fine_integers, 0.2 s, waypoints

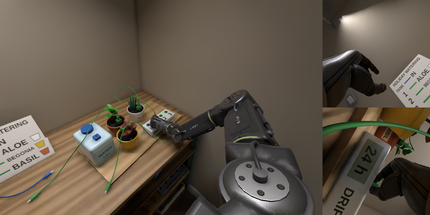R 562 -482 76, 75 -62 -22, 65 75 9, 1, tips 11 31 104, 13 50 106, 5 38 53, -8 36 47, -18 35 43. L 531 213 251, 85 -4 -53, -51 20 -83, 14, tips 13 -21 105, 13 -58 105, 6 -37 62, -8 -33 55, -18 -34 49. Base. Head -46 37. Camera 110 -61 623, 55 -57 -61, -72 -70 0
56156,-48183,7645,6937,16797,-4284,68,1070,3080,10355,1296,5049,10578,509,3768,5252,-807,3590,4737,-1831,3482,4296,53057,21253,25137,-14072,17581,-8231,1441,1286,-2065,10474,1284,-5833,10533,566,-3699,6166,-831,-3340,5530,-1831,-3358,4931,0,0,0,-8017,6522

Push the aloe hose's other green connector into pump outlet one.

56157,-48195,7359,6740,17063,-4603,0,1217,3479,10255,1346,4604,10478,503,3803,5330,-816,3601,4813,-1809,3486,4288,53166,21164,25105,-14072,17590,-8215,1442,1293,-2055,10476,1251,-5879,10572,560,-3723,6120,-832,-3318,5502,-1810,-3355,4918,-3,8,-3,-8011,6524
